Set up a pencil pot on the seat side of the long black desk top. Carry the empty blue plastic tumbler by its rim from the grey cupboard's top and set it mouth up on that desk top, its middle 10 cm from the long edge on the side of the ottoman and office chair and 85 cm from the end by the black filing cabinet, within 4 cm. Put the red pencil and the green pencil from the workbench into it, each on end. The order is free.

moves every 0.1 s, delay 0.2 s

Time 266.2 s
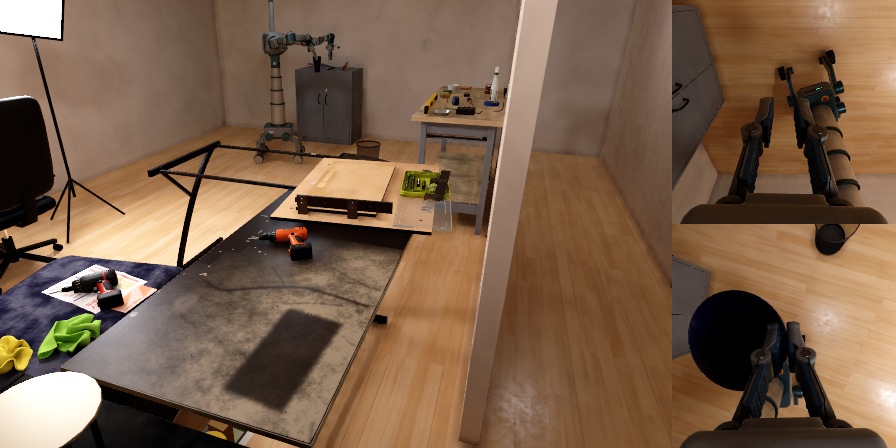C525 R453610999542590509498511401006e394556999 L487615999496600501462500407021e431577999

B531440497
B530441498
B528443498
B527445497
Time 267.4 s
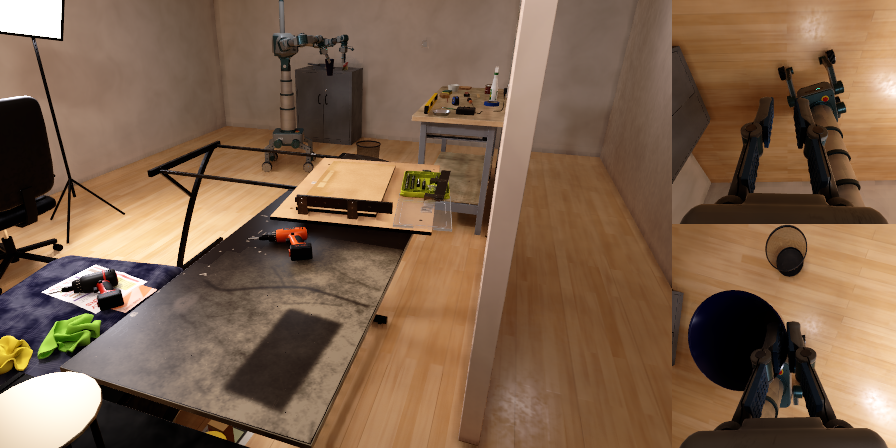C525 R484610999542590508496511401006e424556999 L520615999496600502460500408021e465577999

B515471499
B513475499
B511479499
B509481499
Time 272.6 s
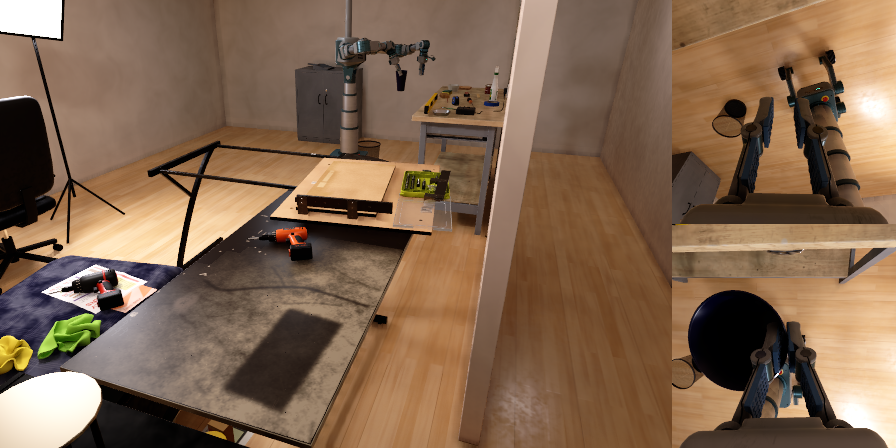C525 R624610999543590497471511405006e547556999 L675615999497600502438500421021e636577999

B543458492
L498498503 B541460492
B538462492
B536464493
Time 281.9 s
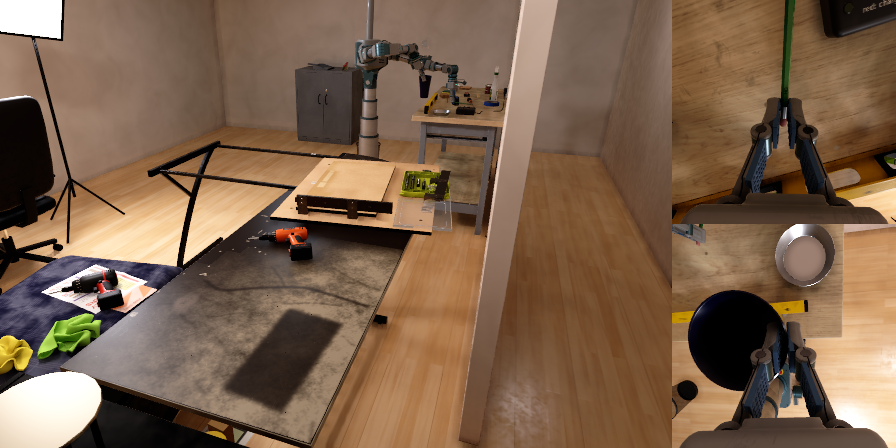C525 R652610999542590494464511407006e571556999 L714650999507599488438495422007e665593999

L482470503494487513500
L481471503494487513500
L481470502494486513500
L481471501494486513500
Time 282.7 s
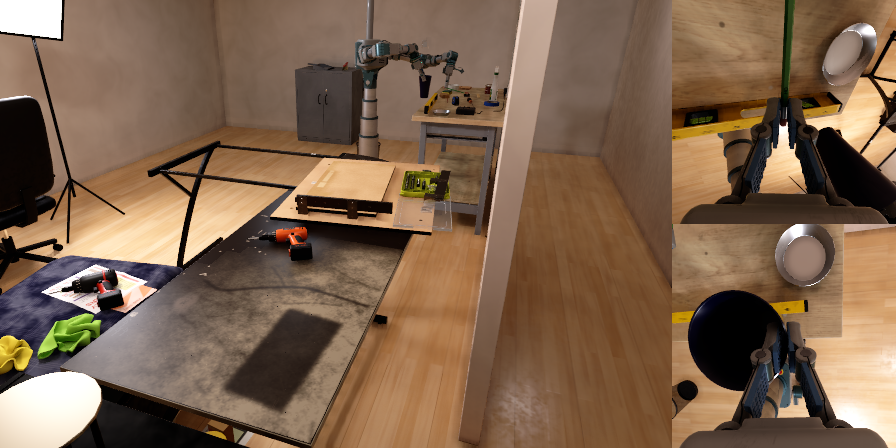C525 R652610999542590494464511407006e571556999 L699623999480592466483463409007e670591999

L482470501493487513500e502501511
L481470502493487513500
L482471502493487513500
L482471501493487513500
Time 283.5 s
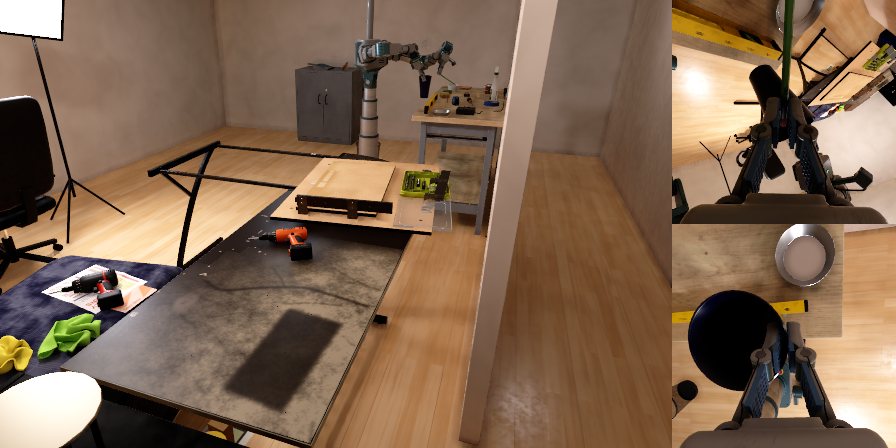C525 R652610999542590494464511407006e571556999 L684599999469573440536451421007e671595999

L483471502494487512500
L483470502494487513500
L483470501493487513500
L483470501493487512500
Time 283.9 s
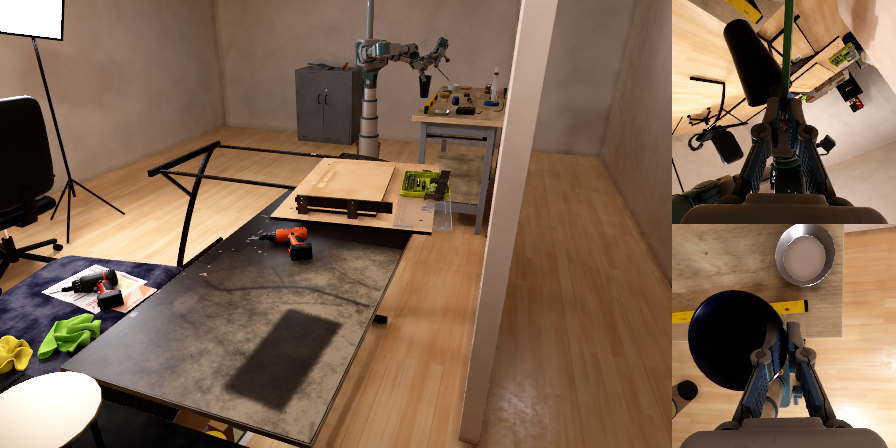C525 R652610999542590494464511407006e571556999 L677586999470562427560453435007e671597999

L483470502493487512500
L483471502494486512500e500501508
L483471502494487513500e501499507
L483471501493487512500
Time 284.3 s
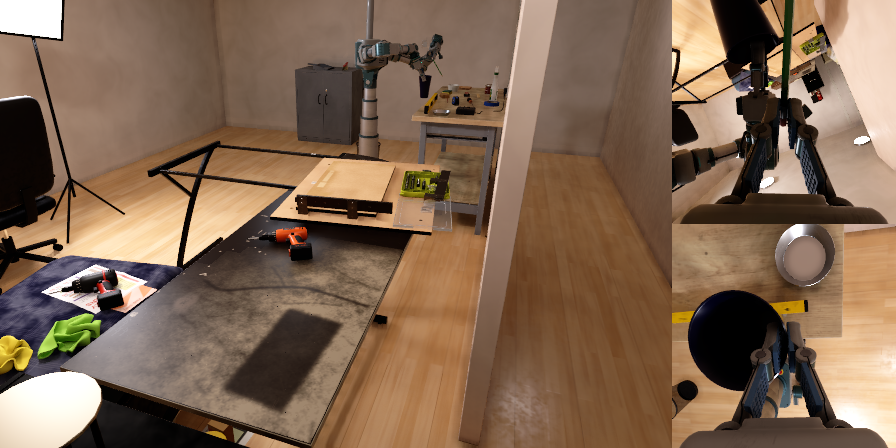C525 R652610999542591494464511407006e571556999 L670574999476549416579460454007e671598999

L484474498493487512500
L485478494493487512500
L487485491494489510500
L489491489496491508500e491522472
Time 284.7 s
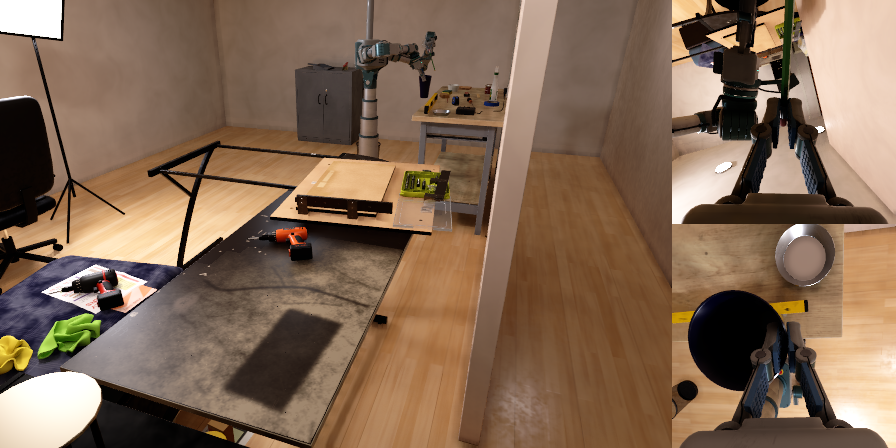C525 R652610999542590494464511407006e571556999 L663563999486537408593473475007e671598999

L490493487496492507500e472549434
L491494484495489509500e449560406
L491495480495486512500e435547404
L489495479495486511500e437527423
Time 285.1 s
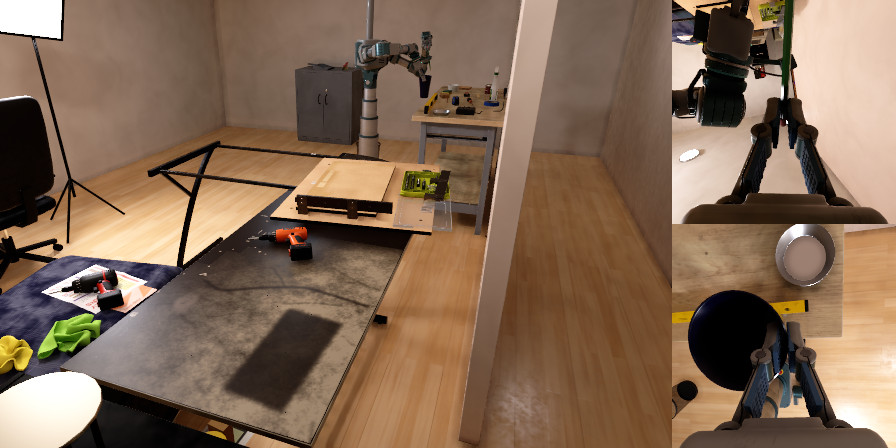C525 R652610999542591494464511407006e571556999 L659560999494529405598484489007e659614999

L489496482496488510500e445514442
L493497489497491507500e461506463
L496497495498494504500e477502480
Le489501491
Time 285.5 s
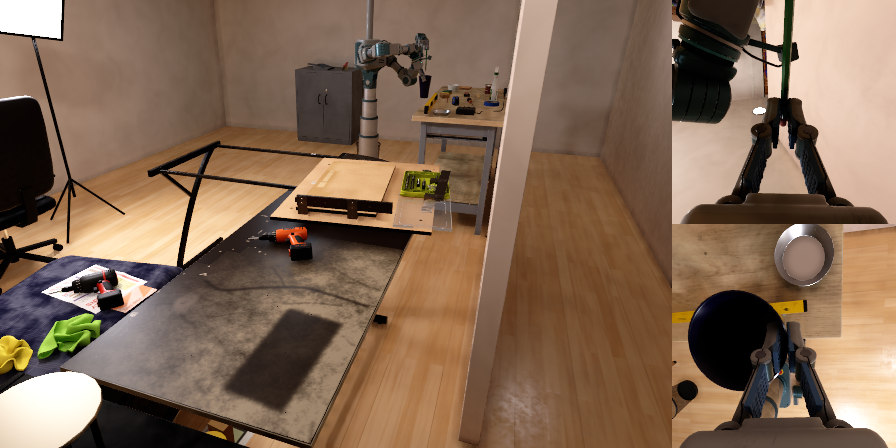C525 R652610999542590494464511407006e571556999 L655559999506523403600498506007e637622999

hold
hold
hold
hold
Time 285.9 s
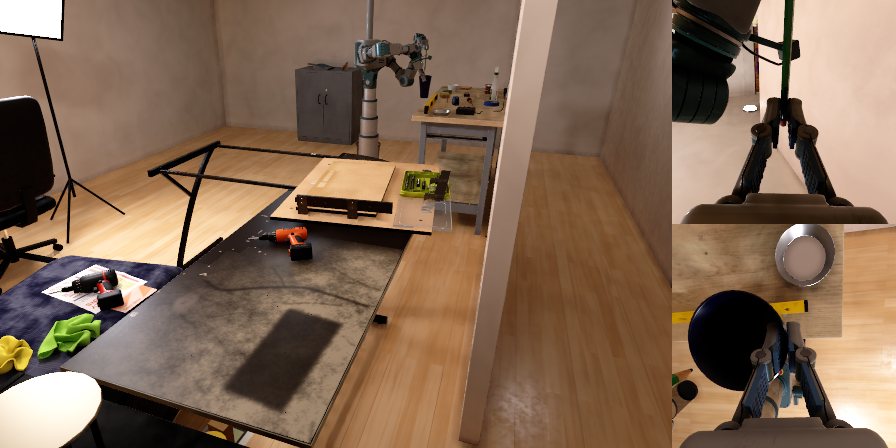C525 R652610999542590494464511407006e571556999 L655559999509523403600500509007e634622999

hold
L499499500
L498499500
hold
L499498501
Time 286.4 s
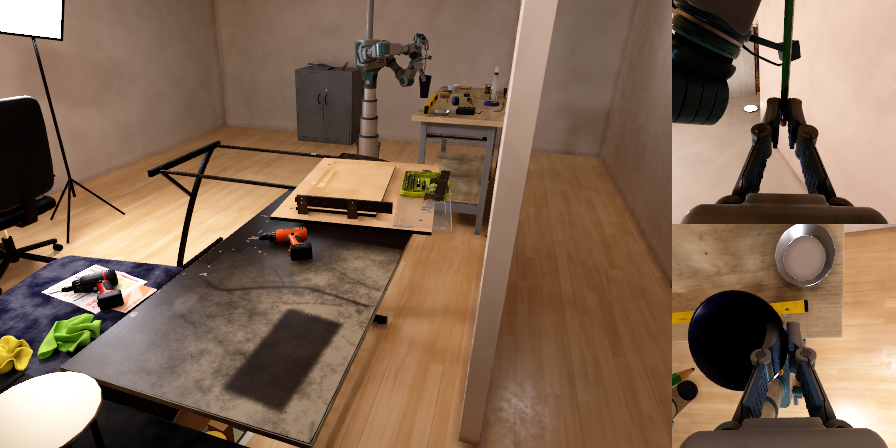C525 R652610999542590494464511407006e571556999 L655559999508523403600500509007e634622999

hold
hold
L500506502500500501500
L500516502500500502500
L501530502500500503500e493524520
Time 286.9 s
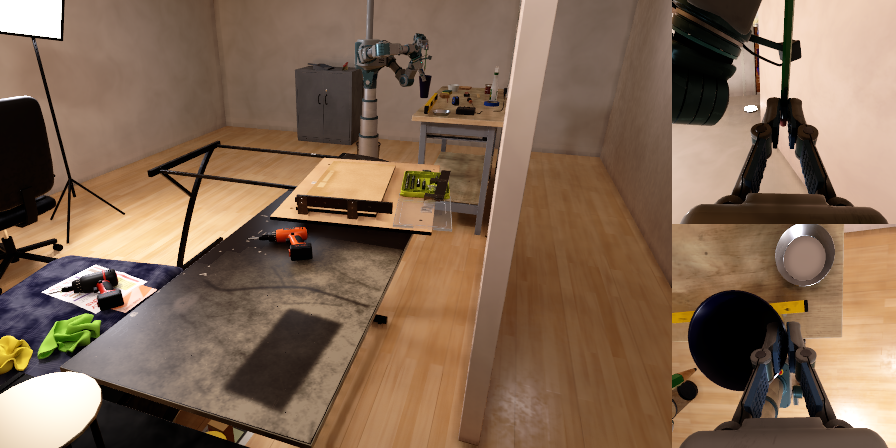C525 R652610999542590494464511407006e571556999 L655560999508523403600500509007e633623999

L502542502500500504500e489531526
L503549502500500505500e480533525
L502550502500500505500
L502546501500500505500
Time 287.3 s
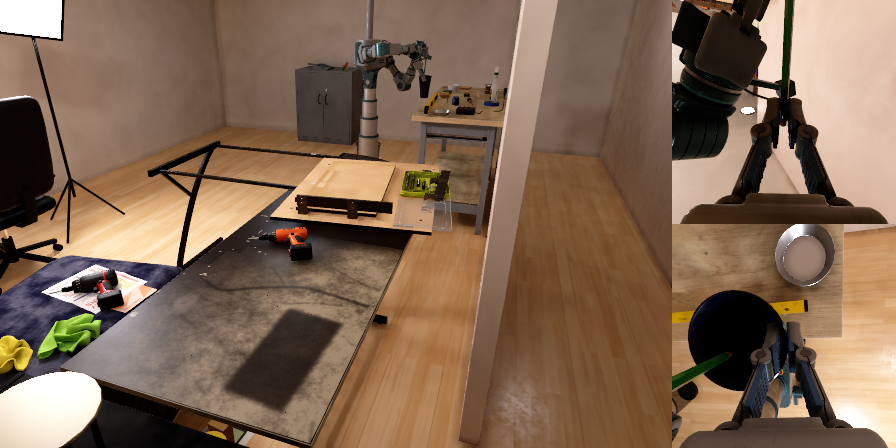C525 R652610999542591494464511407006e571556999 L656577999507524403599506509007e627635999

L502541501500500505500
L502532502500500505500
L502526502500500505500
L501517501
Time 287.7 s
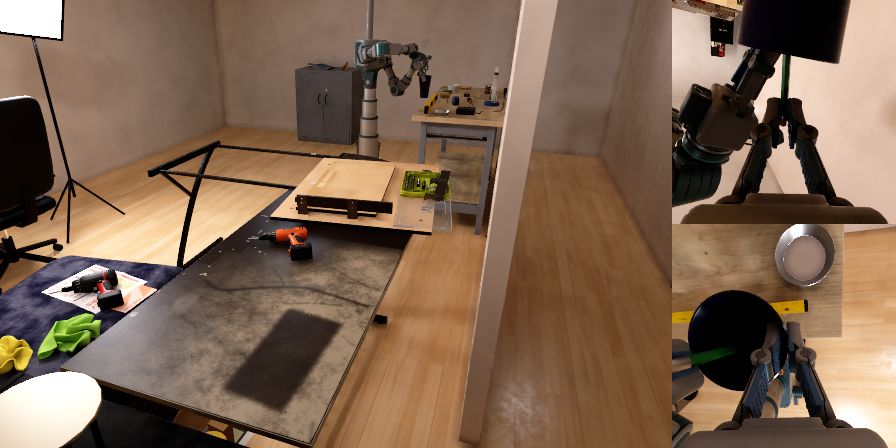C525 R652610999542590494464511407006e571556999 L657596999505524403599514509007e617644999

L500510501500500502500
L500504501
hold
L499498502
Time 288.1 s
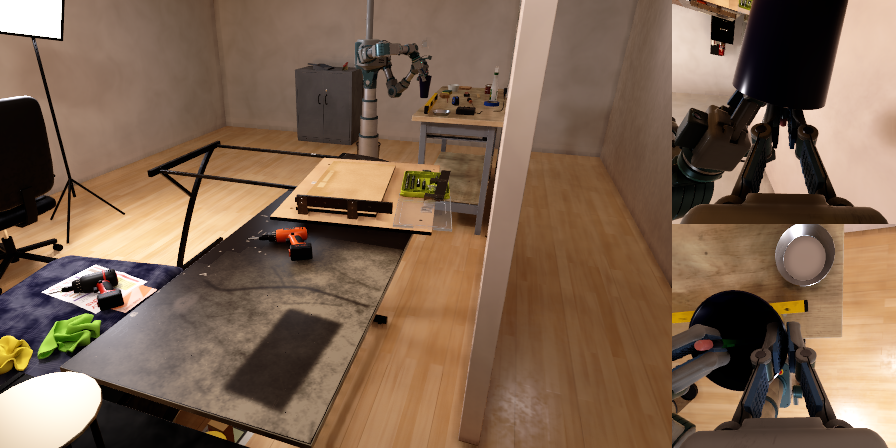C525 R652610999542591494464511407006e571556999 L658602999504524403598518509007e614646999

hold
L499499502500500500514
hold
hold
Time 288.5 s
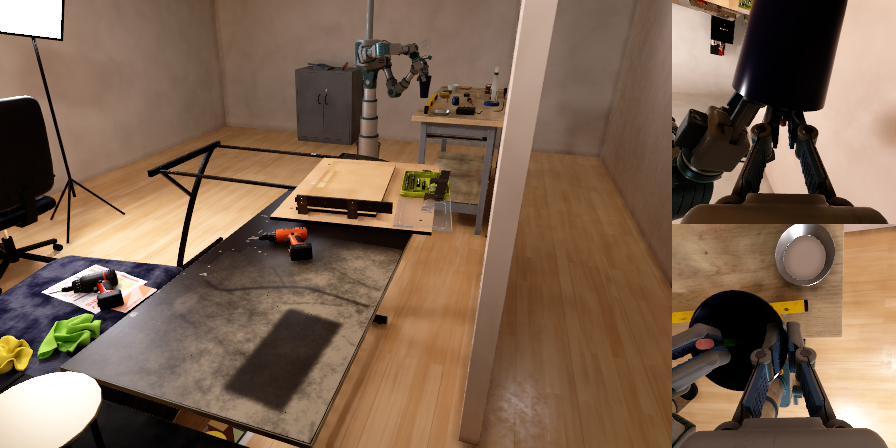C525 R652610999542591494464511407006e571556999 L658602999504524403598517509007e614646999

hold
L499498502
L499496506
L499493513
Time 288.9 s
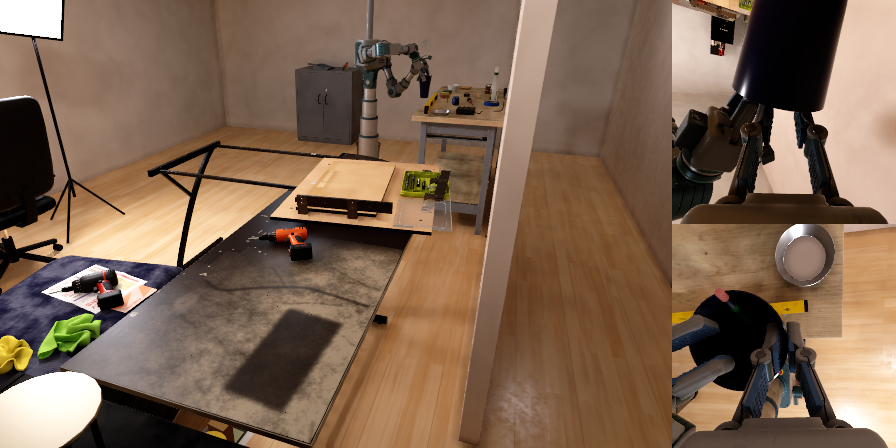C525 R652610999542590494464511407006e571556999 L658602999504524403598518509021e614646999

L500490524e509501510
L502489533502501499500
L507492539506502499500
L514499540509503498500
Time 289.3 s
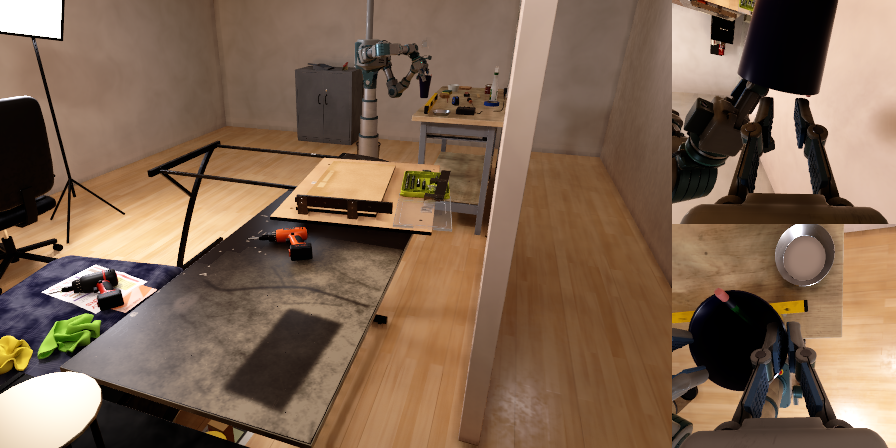C525 R652610999542590494464511407006e571556999 L658599999504525403598517509021e617647999

L521508538513504497500
L527515535516505497500
L530519535518506497500
L530520535519506497500
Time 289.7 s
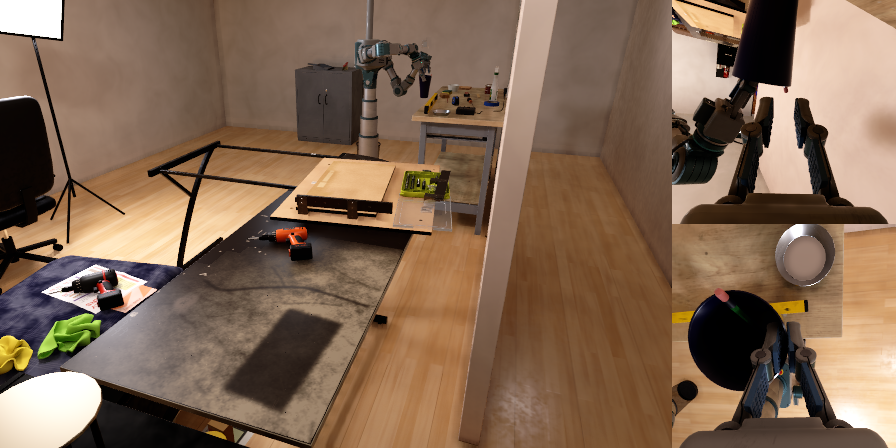C525 R652610999542590494464511407006e571556999 L667602999500542409599512506021e630644999

L529519534518505497500
L530519534518505497500e530481526
L530519534518506496500e533476537
L530519535519506496500e535469547
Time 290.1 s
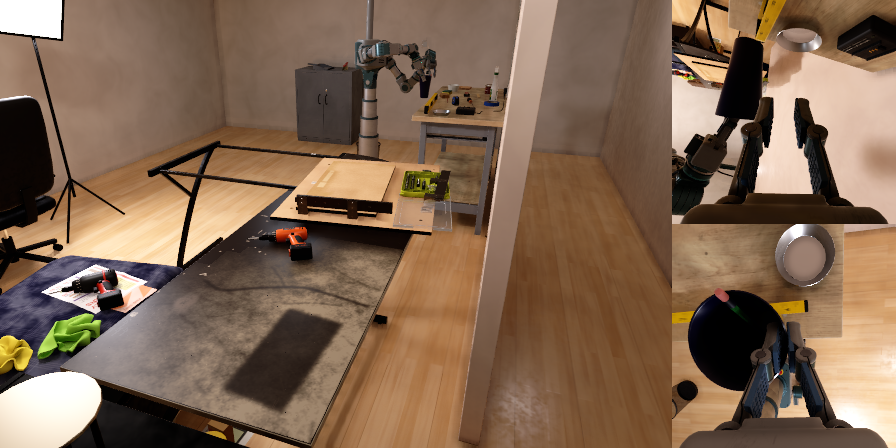C525 R652610999542590494464511407006e571556999 L680611999496565424600506500021e644637999

L530519535519505497500e532465547
L530519535518505497500e527465539
L530518535518505496500e523463534
L530518535518505496500e519465526
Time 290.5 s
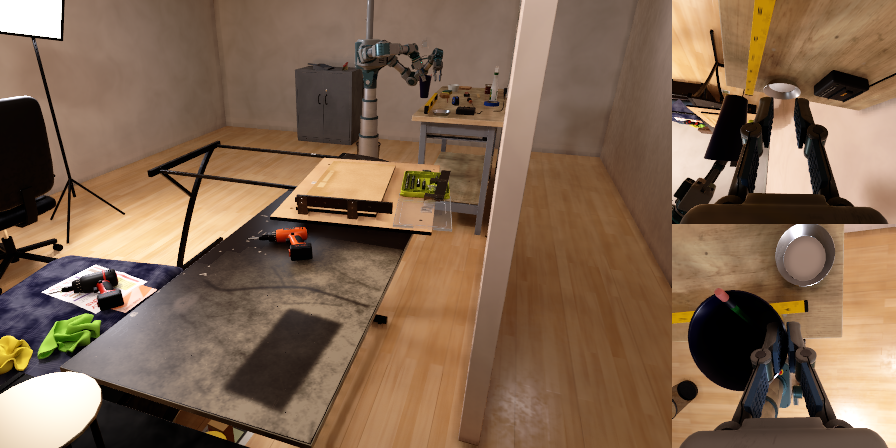C525 R652610999542590494464511407006e571556999 L694620999494584446600502493021e657623999

L530518535518505496500e515468518
L529519535518505497500e513472511
L529517534518505496500e512473507
L529517533517505496500e511475503
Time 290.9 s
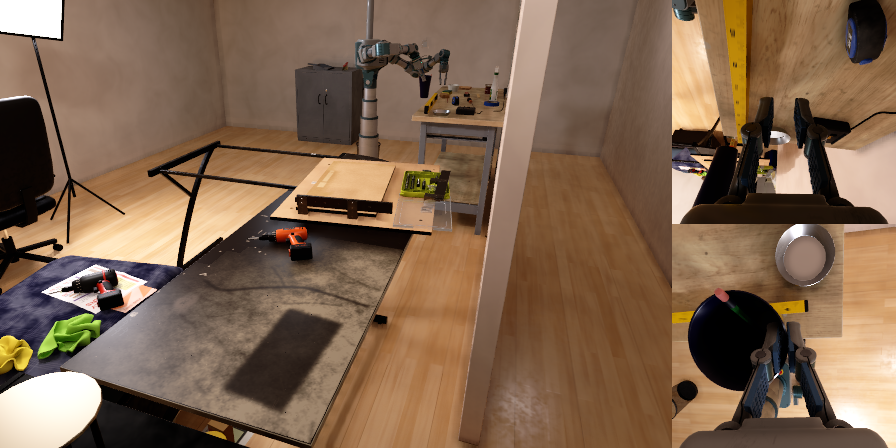C525 R652610999542590494464511407006e571556999 L708629999495595471599500485021e664609999

L527515530516504496500e508481498
L522513526514504497500
L515509518510503497500
L509504511506502498500
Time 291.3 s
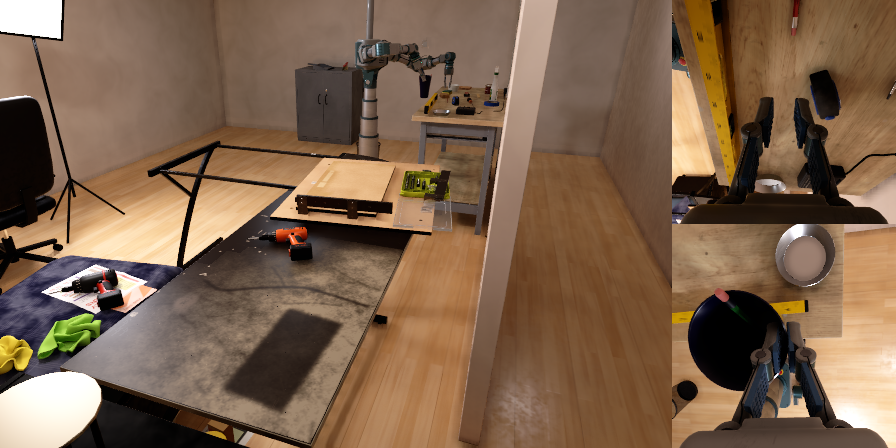C525 R652610999542590494464511407006e571556999 L720636999498600494598500478021e668601999

L503501505
hold
hold
hold
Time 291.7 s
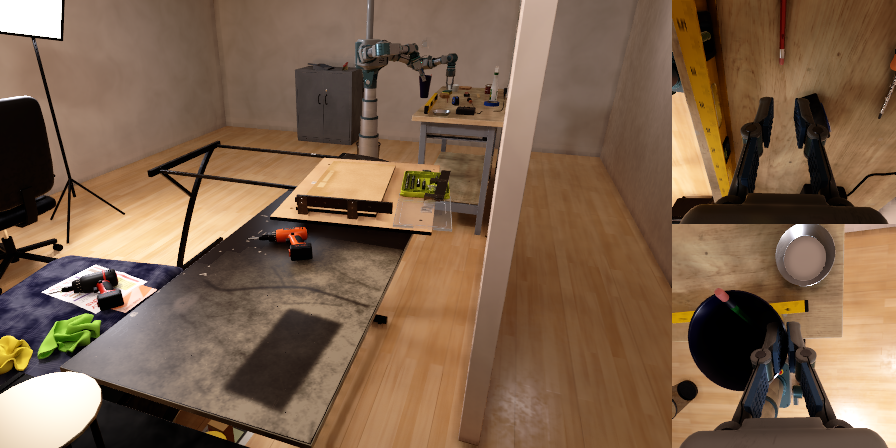C525 R652610999542591494464511407006e571556999 L722638999500600500597500476021e668600999

hold
hold
L499498499
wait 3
L499505506
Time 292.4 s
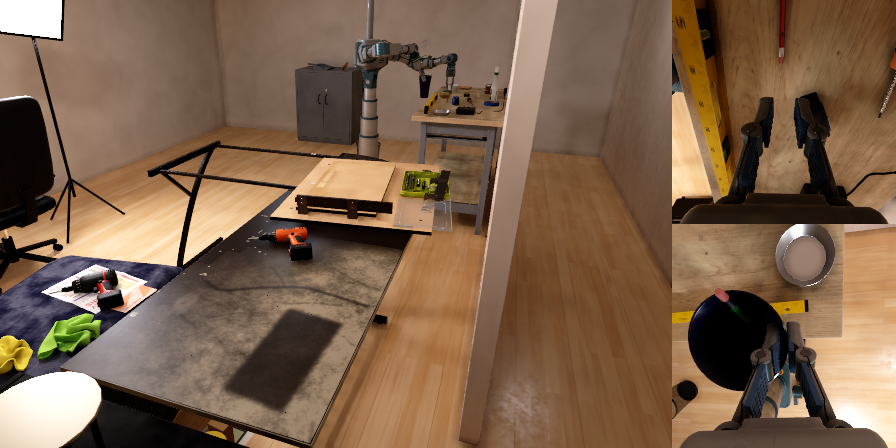C525 R652610999542590494464511407006e571556999 L722638999500600500597500476021e668600999

L499513512
L500524518
L500534521
L500541517
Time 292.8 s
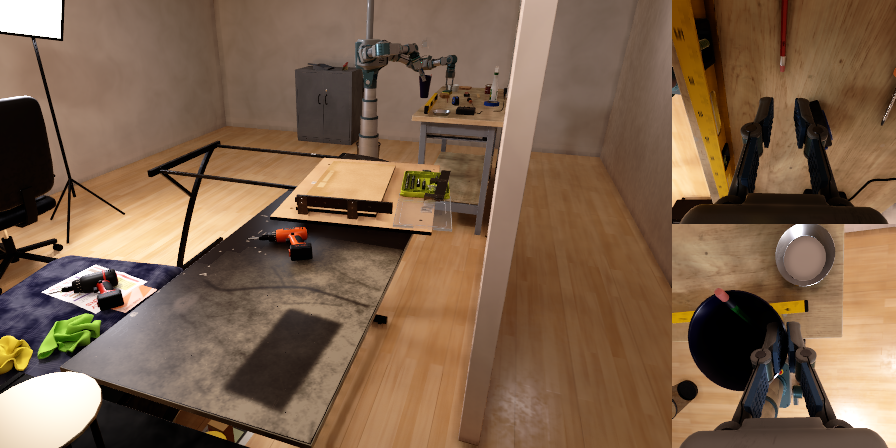C525 R652610999542590494464511407006e571556999 L722642999500600500597500476021e667602999

L500542510
L499535504
L498524501
L498514500
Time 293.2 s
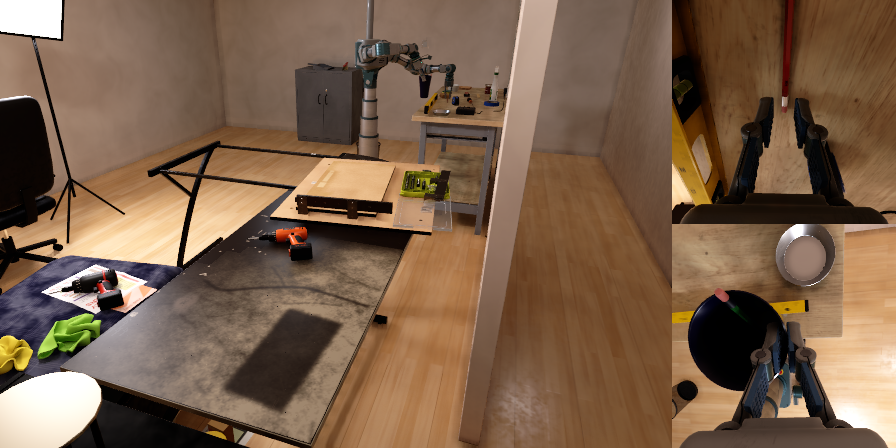C525 R652610999542591494464511407006e571556999 L723662999500600500597500476021e663609999

L499506501
L499502501
L499502501501500500500
hold
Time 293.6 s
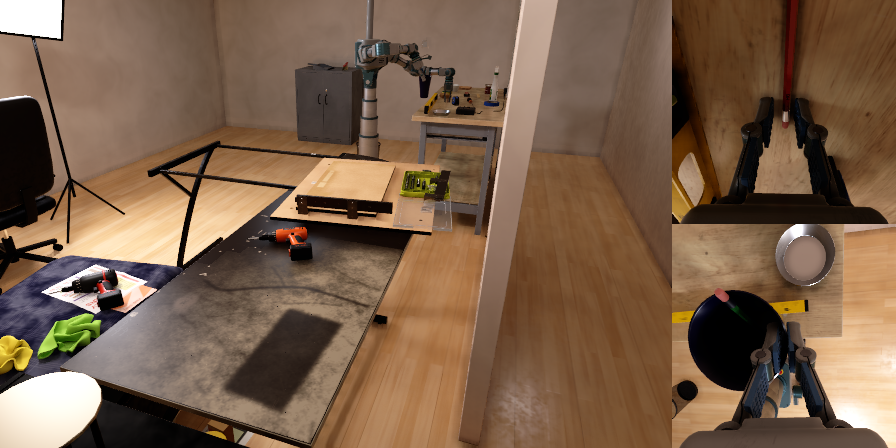C525 R652610999542590494464511407006e571556999 L723665999500600499597500476021e662611999

hold
L499502501500500500490
L499502501500500500490
L500502501500500500490
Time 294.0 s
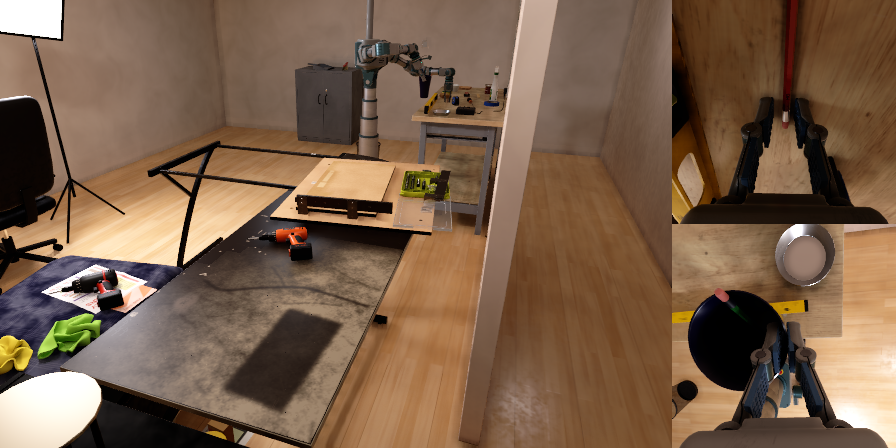C525 R652610999542590494464511407006e571556999 L723665999500600500597500476020e662611999

L500502501500500500488
hold
hold
L499501501
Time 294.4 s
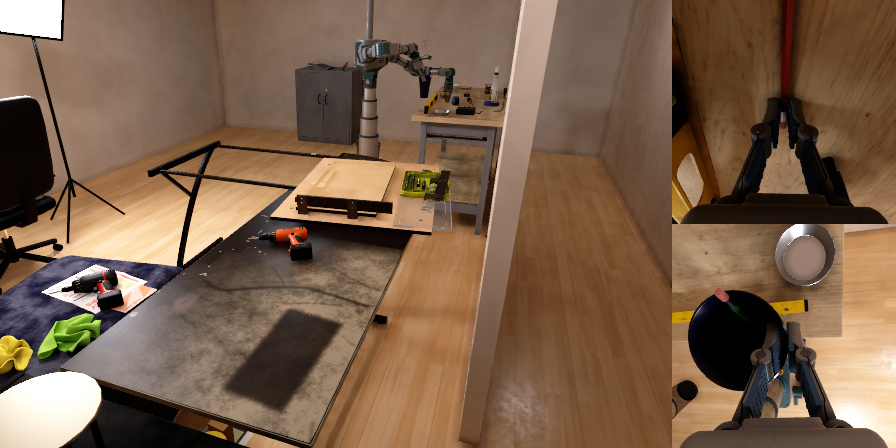C525 R652610999542590494464511407006e571556999 L723665999500600500597500476007e662611999

L499496501
L499489500e502494502
L497475498498500500500e505490503
L494465496497500501500e505489503
L490459489495501502500
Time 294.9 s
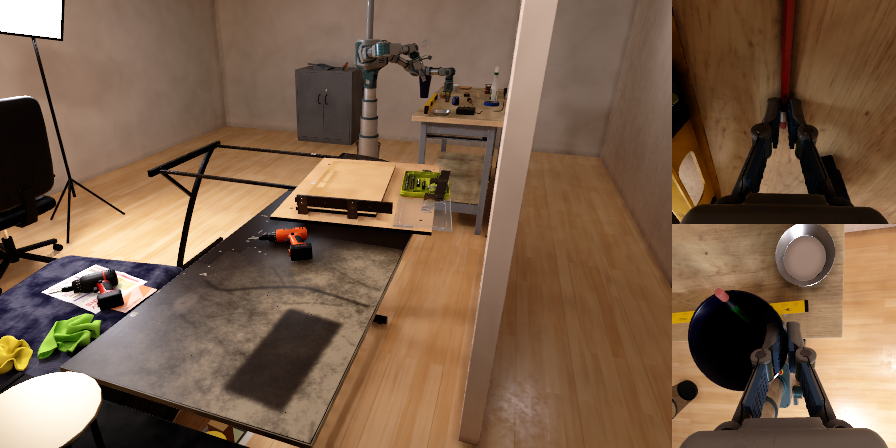C525 R652610999542591494464511407006e571556999 L723664999500600500597500476007e663610999

L485457482492501503500
L480458474489501504500
L476459469487501505500
L474461467486501505500
